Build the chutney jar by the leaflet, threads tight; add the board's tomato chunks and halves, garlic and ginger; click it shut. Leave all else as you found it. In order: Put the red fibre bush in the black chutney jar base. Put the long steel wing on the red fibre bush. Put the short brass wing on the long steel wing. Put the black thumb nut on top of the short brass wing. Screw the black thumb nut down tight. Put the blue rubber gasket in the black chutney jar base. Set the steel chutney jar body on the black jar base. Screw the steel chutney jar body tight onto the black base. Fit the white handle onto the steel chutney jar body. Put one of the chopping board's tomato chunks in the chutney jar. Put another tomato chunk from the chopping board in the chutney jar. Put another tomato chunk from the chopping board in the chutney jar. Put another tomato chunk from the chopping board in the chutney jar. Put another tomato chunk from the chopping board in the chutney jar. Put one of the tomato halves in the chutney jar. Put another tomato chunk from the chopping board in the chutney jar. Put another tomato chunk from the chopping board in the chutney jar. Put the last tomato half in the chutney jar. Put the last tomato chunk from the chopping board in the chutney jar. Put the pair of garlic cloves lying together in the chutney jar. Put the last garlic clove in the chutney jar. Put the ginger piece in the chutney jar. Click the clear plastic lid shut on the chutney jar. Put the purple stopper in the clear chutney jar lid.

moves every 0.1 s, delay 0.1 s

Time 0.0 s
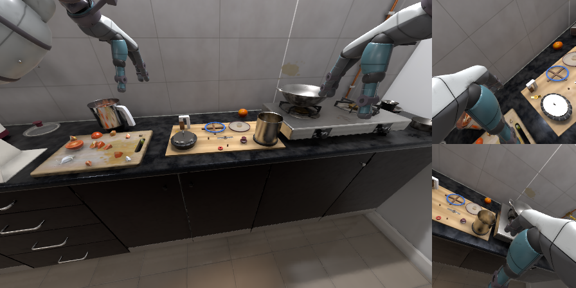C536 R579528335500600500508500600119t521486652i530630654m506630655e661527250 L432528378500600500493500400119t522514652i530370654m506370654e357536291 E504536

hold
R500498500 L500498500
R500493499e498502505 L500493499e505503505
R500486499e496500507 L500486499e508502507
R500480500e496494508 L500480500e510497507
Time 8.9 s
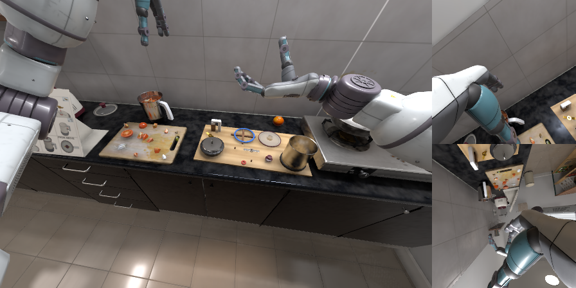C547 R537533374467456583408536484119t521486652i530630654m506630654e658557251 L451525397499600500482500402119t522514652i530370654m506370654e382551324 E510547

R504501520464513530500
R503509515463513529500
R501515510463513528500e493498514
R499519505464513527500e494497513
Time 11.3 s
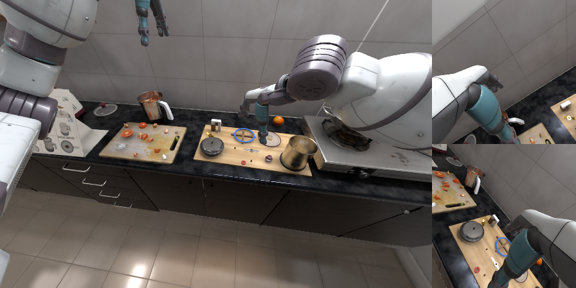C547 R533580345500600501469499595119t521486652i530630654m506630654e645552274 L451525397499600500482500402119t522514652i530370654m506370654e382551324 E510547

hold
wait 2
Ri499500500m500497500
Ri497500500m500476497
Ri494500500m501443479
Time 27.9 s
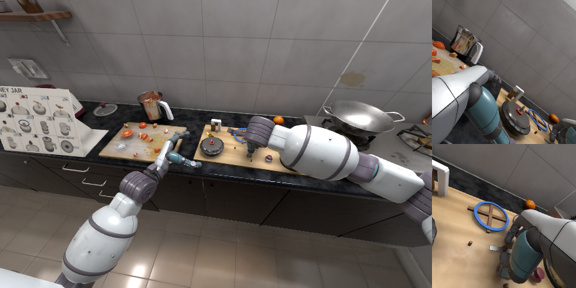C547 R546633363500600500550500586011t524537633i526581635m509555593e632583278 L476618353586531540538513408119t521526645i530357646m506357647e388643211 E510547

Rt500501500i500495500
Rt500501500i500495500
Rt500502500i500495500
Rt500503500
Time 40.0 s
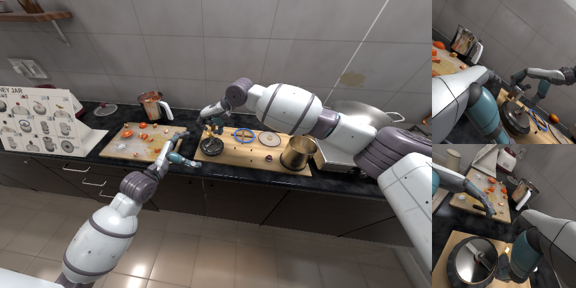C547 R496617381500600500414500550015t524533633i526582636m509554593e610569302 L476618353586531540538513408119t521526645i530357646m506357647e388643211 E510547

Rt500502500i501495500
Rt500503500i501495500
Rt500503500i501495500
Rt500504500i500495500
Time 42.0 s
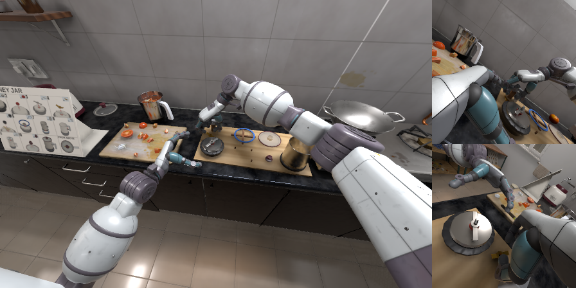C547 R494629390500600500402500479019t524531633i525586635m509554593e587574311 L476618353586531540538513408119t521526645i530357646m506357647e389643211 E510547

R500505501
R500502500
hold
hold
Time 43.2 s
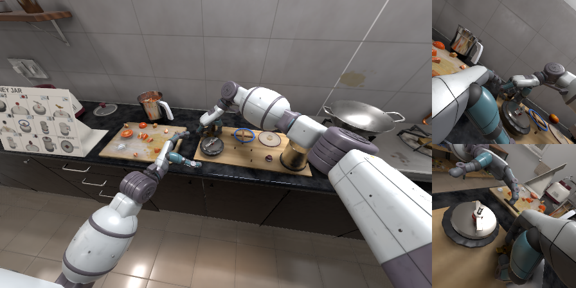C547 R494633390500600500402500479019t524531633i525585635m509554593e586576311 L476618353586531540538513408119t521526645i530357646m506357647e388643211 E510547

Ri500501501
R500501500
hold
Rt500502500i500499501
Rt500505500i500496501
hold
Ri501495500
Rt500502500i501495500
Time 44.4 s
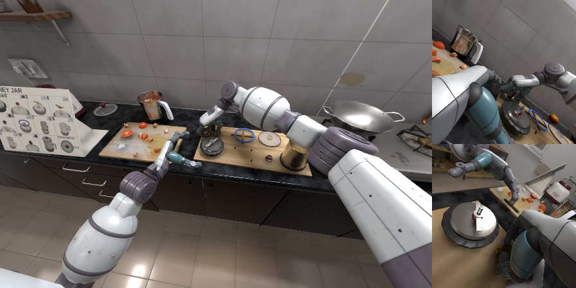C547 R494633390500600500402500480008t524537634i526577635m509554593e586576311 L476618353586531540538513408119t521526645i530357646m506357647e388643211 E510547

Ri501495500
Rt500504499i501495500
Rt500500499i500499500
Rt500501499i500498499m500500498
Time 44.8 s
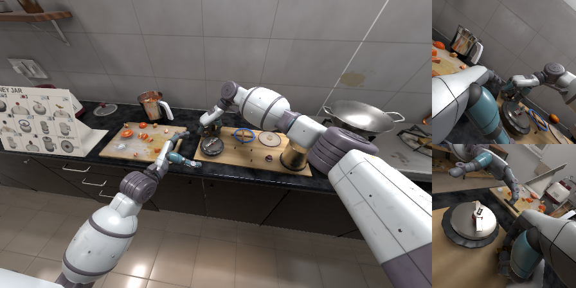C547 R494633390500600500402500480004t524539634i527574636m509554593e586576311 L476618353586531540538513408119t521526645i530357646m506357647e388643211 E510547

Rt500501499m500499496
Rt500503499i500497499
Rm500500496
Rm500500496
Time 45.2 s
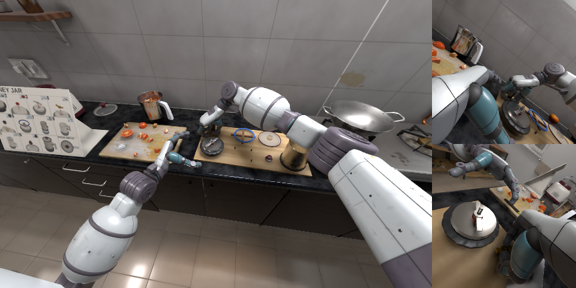C547 R494633390500600500402500479004t524539633i527574635m509553589e586576311 L476618353586531540538513408119t521526645i530357646m506357647e388643211 E510547

Rm500500496
Rm500500497
hold
R500497500m500501498
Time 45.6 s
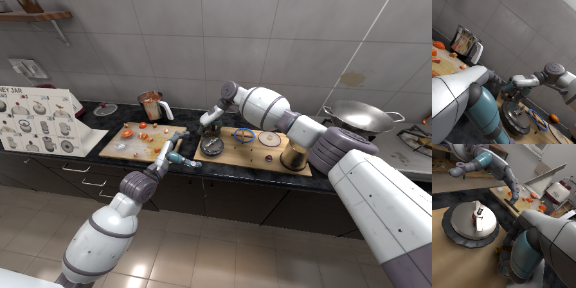C547 R494633390500600500402500479004t524540633i527573635m509554585e586576311 L476618353586531540538513408119t521526645i530357646m506357647e388643211 E510547

R500493500
R500490500
R500489499
R501487494
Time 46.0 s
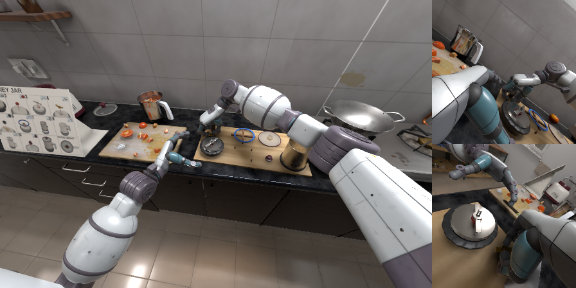C547 R494630390500600500402500479004t524540633i527573635m509555583e586575311 L476618353586531540538513408119t521526645i530357646m506357647e388643211 E510547

R502484488500502500500
R503478481500510500500e531492490
R504472476500520500500e542489486
R504467475500529501500e547486483
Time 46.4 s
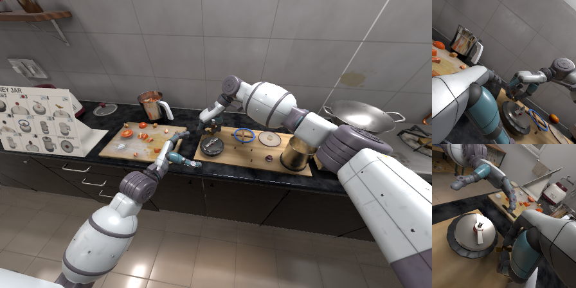C547 R496621383501600500400501494004t524540633i527573635m509555583e598572307 L476618353587531540538513408119t521526645i530357646m506357647e388643211 E510547

R503467477500534501500i501497499e544484482
R502469478500535501500
R502472478500534501500e528496484
R503489477499523501500e519510485
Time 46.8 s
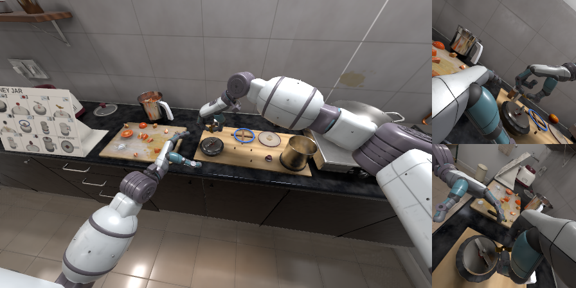C547 R497608373501600501409500543004t524540633i527573635m509555583e614566301 L476618353587531540538513408119t521526645i530357646m506357647e388643211 E510547

R503507477499510501500
R502513484
R501508494
R500502500
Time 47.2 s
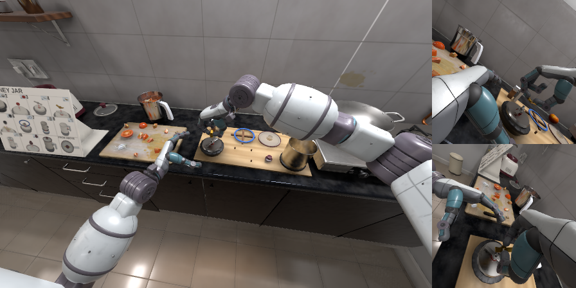C547 R497610367500600500414500551004t524540633i527572635m509555583e617570297 L476618353586531540538513408119t521526645i530357646m506357647e388643211 E510547

hold
hold
hold
R499506501503500495500
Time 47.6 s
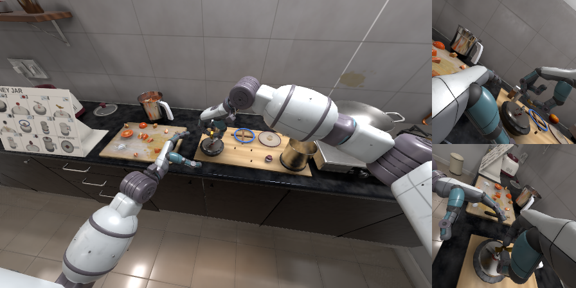C547 R497611367500600500414500550004t524540633i527572635m509555583e617570297 L476618353586531540538513408119t521526645i530357646m506357647e388643211 E510547

R498511502505500490500
R498512501505500491500
R499509501503500494500
R500508500
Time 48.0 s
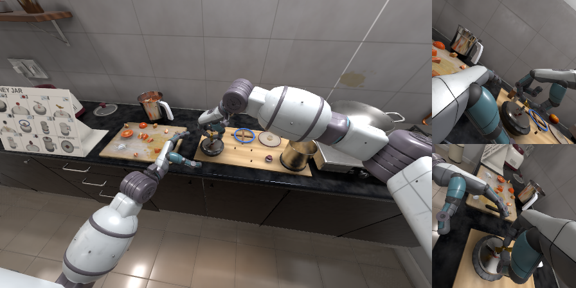C547 R497616368512599506414508550004t524540633i527572635m509555583e614569299 L476618353586531540538513408119t521526645i530357646m506357647e389643211 E510547

R500507500t501503500
R500510500
R500511500
R500508500
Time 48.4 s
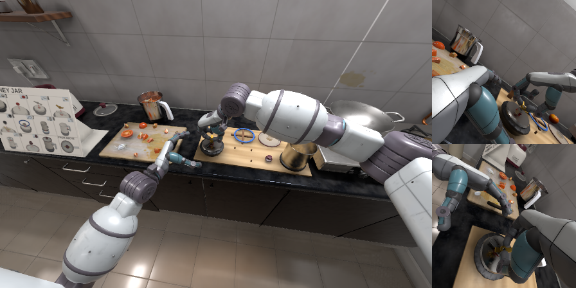C547 R497619368512599506414508550003t524540634i527572635m509555583e614571299 L476618353586531540538513408119t521526645i530357646m506357647e388643211 E510547

hold
R500500500
hold
hold
Rt500501500i500499500
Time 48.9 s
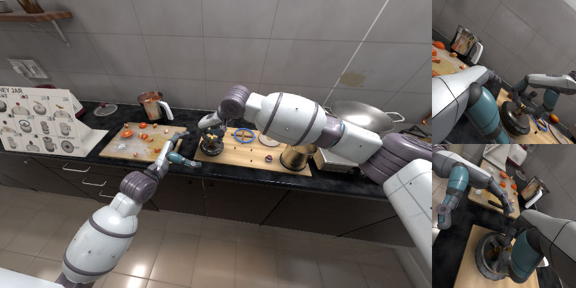C547 R497620368512599506414508550003t524540634i527572635m509555583e614571299 L476618353586531540538513408119t521526645i530357646m506357647e388643211 E510547

Rt500499500i500501500
hold
Rt500498500i500502500
Rt500498500i499504500m500500502
Rt500497500i499505500m500500506
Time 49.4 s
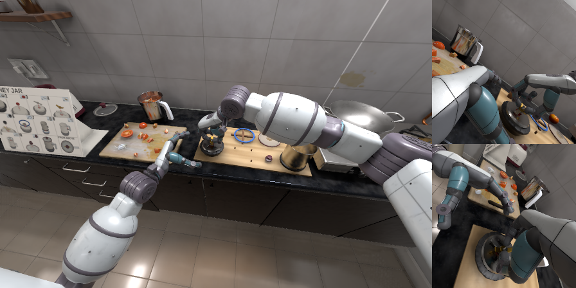C547 R497620368512599506414508550006t524538634i527574635m509555583e614571299 L476618353586531540538513408119t521526645i530357646m506357647e388643211 E510547

Rt500499500m500500507
Rt500500499m500500506
Rm500500504
hold
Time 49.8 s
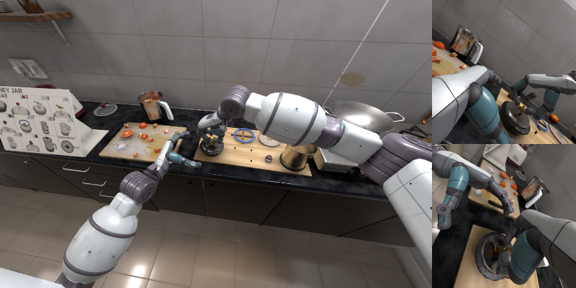C547 R497620368512599506414508550009t524537634i526578635m509554590e614571299 L476618353586531540538513408119t521526645i530357646m506357647e388643211 E510547

Rm500500502
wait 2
R500486500t500497500i499504500
R503473501500501500500t500493501i499507500e504484503
R521476503500506501500e516485494
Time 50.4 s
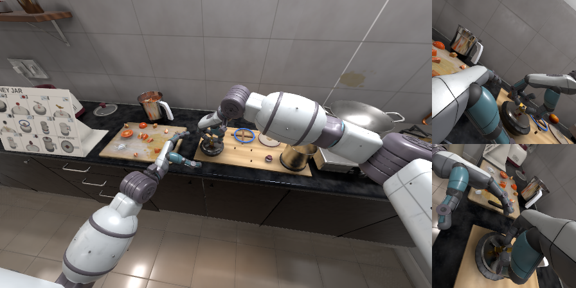C547 R497616368512599506414507551011t524536633i526580635m509554593e614568299 L476618353586531540538513408119t521526645i530357646m506357647e388643211 E510547

R541490505500512501500t500496500e529494481
R556498506500515502500e537499472
R561501507500516502500e538500469
R562503508500517502500e537500467
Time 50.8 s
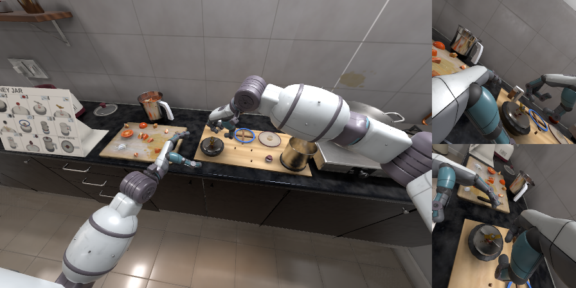C547 R518612370510599504426505567018t524531633i525585635m509554593e628567289 L476618353586531540538513408119t521526645i530357646m506357647e388643211 E510547

R560502508500518502500e534499467
R560502507500517502500e531498467
R561503507500517502500e528498468
R561503508500517502500e526497469
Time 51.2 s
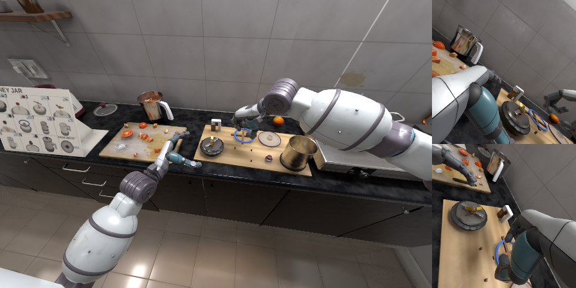C547 R541613372508600502442503582018t524531633i525585635m509554593e641566275 L476618353587531540538513408119t521526645i530357646m506357647e388643211 E510547

R561503508500517502500e523497470
R561503508500517502500e521497471
R561502508501517502500e519496472
R561503507500517501500e517496474
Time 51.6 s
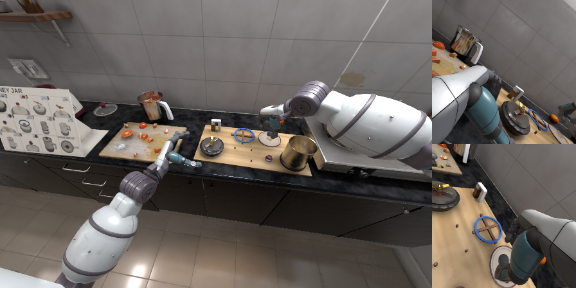C547 R570614376504600500468501595018t524531633i525585635m509554593e650565262 L476618353586531540538513408119t521526645i530357646m506357647e388643211 E510547

R561502508500517501500e514496476
R560503508500517502500e512496478
R558504507501517502500e511497480
R546512505501513501500e507501485
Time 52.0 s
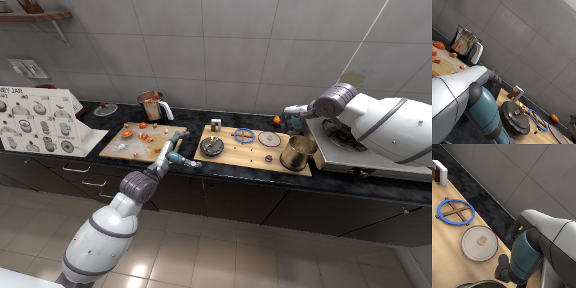C547 R593615378501600500489500599018t524531633i525585635m509554593e656563253 L476618353586531540538513408119t521526645i530357646m506357647e388643211 E510547

R531522503500509500500e503506490
R515527503e500508496
R504529501
R499520500
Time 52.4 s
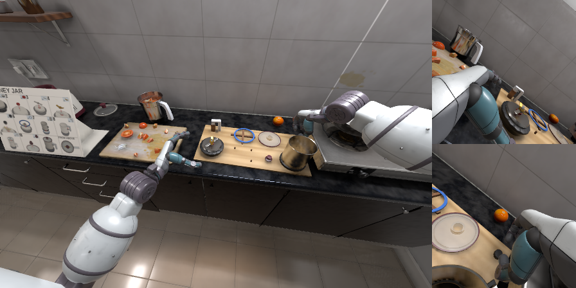C547 R604625379500600499500501600018t524531633i525585635m509554593e656566250 L476618353586531540538513408119t521526645i530357646m506357647e388643211 E510547

R499508500
hold
hold
hold
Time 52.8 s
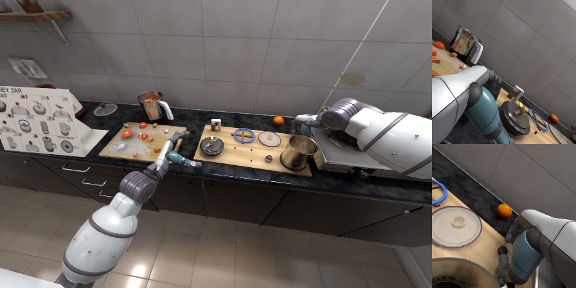C547 R604627379500600500500500600018t524531633i525585635m509554593e656567250 L476618353586531540538513408119t521526645i530357646m506357647e388643211 E510547

R500507500
R501512500
R501514500
R501510500
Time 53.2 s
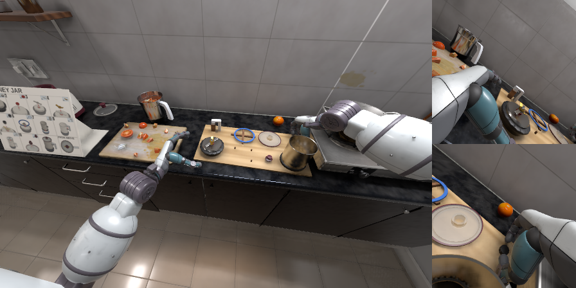C547 R604630379500600500500500600018t524531633i525585635m509554593e656568250 L476618353586531540538513408119t521526645i530357646m506357647e388643211 E510547

R500506500
R500502500
R500501500
hold
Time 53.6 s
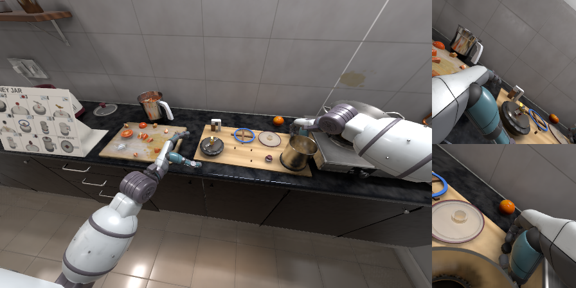C547 R604633379500600500500500600018t524531633i525585635m509554593e655569250 L476618353586531540538513408119t521526645i530357646m506357647e388643211 E510547

hold
Rt500502500i500498500
Rt500505500i501495500
hold
Ri501495500
Ri500495500
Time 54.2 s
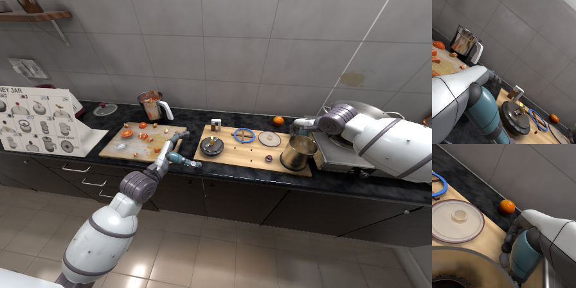C547 R605633379500600500500500600011t524536633i526580635m509554593e655569250 L476618353586531540538513408119t521526645i530357646m506357647e388643211 E510547

Rt500501500i500495500
Rt500497500i500499500
Rt500502498i500497498m500500499
Rt501506497i501494496m500499496
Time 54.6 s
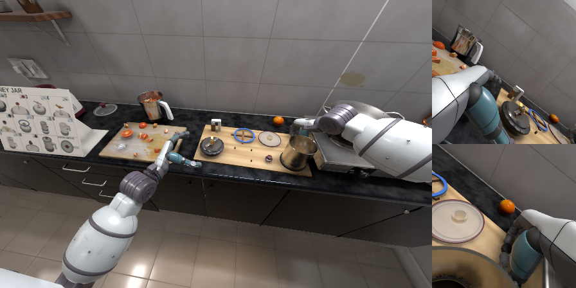C547 R605633379500600500500500600011t524534633i526577635m509554593e655569250 L476618353586531540538513408119t521526645i530357646m506357647e388643211 E510547

Rt501510496i501492496
Ri501493497m500500496
Rt501509497i502491497m500500496
Rt501509498m500500496
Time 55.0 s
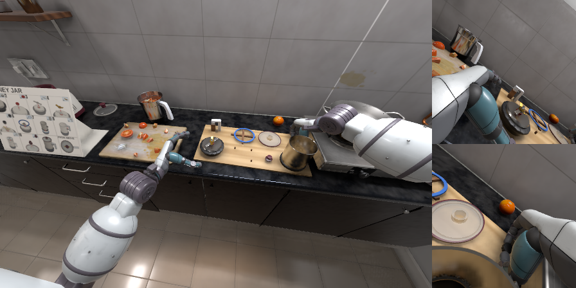C547 R605633379500600500500500600007t524537632i527576634m509554588e655569250 L476618353586531540538513408119t521526645i530357646m506357647e388643211 E510547

Rm500500496
Rm500500496
R500498500 L502501501t500498501i500502502m500502502
R500491500i501491496m500500496 L511504506t500495503i500506504m500505504
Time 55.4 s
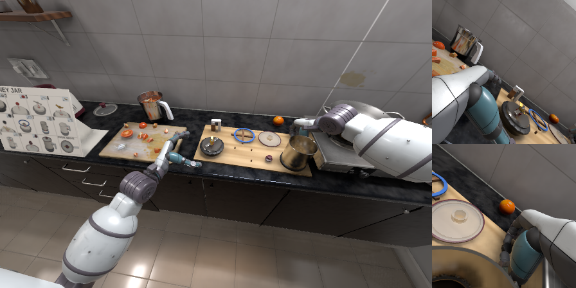C547 R605633379500600500500500600007t524538632i527576635m509554583e655569250 L477618353586531540538513408119t521526645i530357646m506357647e389643211 E510547

R497482500 L522507511t500491505i500509506m500509506
R485478499500499500500 L528509514t500490506i500511506m500511506
R469478496500495500500m500501498e498493508 L528509514t500492504i500512505m500511504
R453482494500485500500e496494512 L526509513t500492503i500512503m500511502
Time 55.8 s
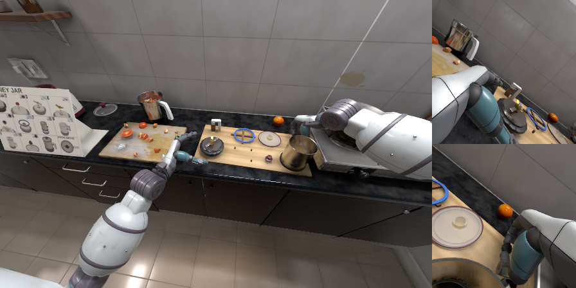C547 R600626379500600500499500600007t524537632i527576635m509554580e655567251 L485621358587531540538513408119t521518650i530367652m506367653e400649217 E510547

R443485493500475500500e493496516 L524508512t500491503i500511502m500511501
R438488492499469501500e490499520 L521507510500500501500t500490502m500505500
R437487492499468501500e487499524 L517506508t500492501i500505500m500499500
R437488492499468501500e484500527 L512505505m500499500
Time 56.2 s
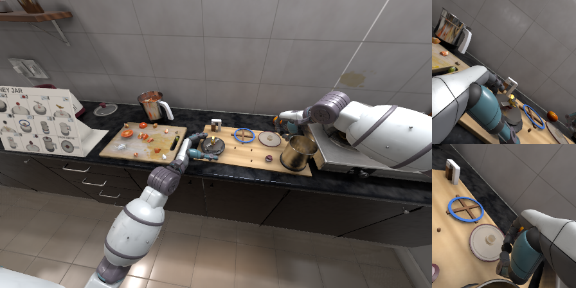C547 R577619376501600500463500593007t524537632i527576635m509555579e652566260 L495624363586531540538514408109t521507654i530380655m506375654e410652221 E510547

R437488492500468501500e481501530 Lt500501500i500499500m500502500
R437487492500468501500e478502532 Lt500489502i500505501m500507500
R437488492499468501500e474503535 L500500500t501475503i500514502m500511501
R437488492499468501500e469503538 L500500500t501465502i500521502m500514501
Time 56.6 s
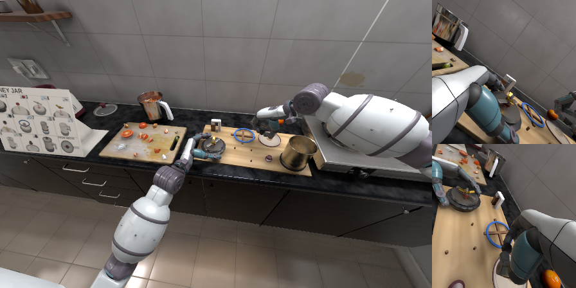C547 R547614373501600500422500562007t524537632i527576635m509555579e643567273 L497625363586531540538513408103t521503654i530386656m506374654e411653222 E510547

R437488492499468501500e465503540 Lm500515501
R436488493500469501500e460503541 Lt501468501m500517501
R436488493500469501500e456502541 Li498512500m501519501
R437488493499469500500e451501541 Lm502520500
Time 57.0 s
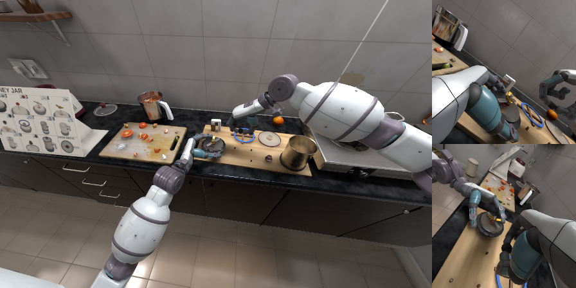C547 R523609370500600501403500526007t524537632i527576635m509555579e626567290 L497625363586531540538514408097t522500655i531393657m504372654e411653222 E510547

R440492493499471500500e449501538 Lt500469500i498507499
R450503494500481500500e459504527
R464513495500492500500e474507514
R482514497
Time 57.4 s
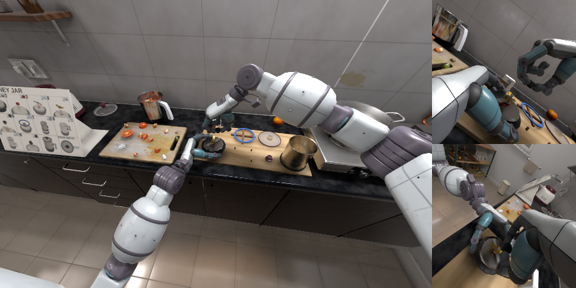C547 R499609367501600500400501491007t524537632i527576635m509555579e610569302 L497625363586531540537514408097t522500655i532394656m504372654e411653222 E510547

R495507500
Lt499471500i497506500m503521500
R500501500
hold
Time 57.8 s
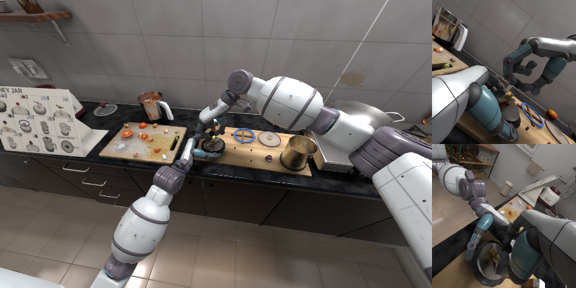C547 R497611367500600500400500491007t524537632i527576635m509555579e609570303 L497625363586531540537514408097t522500654i531394656m504372654e411653222 E510547

Lt499472501m503521501
Li500492500
Li500491500
Li502483498
Lt499474501i503483497
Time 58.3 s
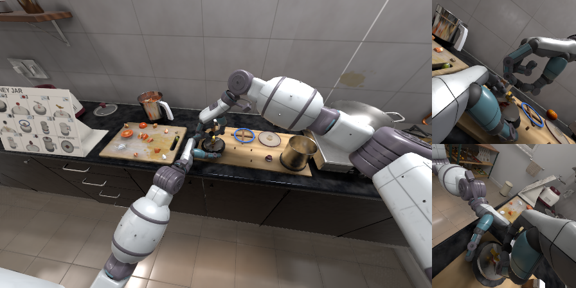C547 R497611367500600500400500492007t524537632i527576635m509555579e609570303 L497625363586531540537514408099t522499655i532388656m505371654e411653222 E510547

Li504483496
Li503483495
Lt500474501i502484494
Li501484493
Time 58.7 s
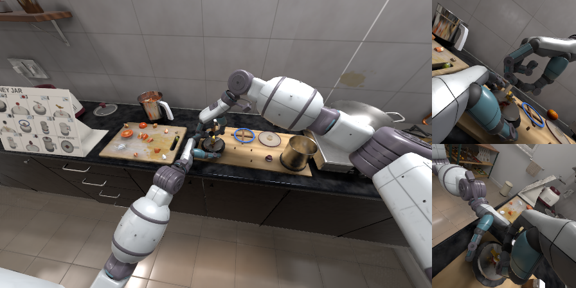C547 R497611367500600500400500492007t524537632i527576635m509555579e609570302 L497625363586531540538513408112t521499655i536363650m506370654e411653222 E510547

Li501485492
hold
hold
R502505501502500500500
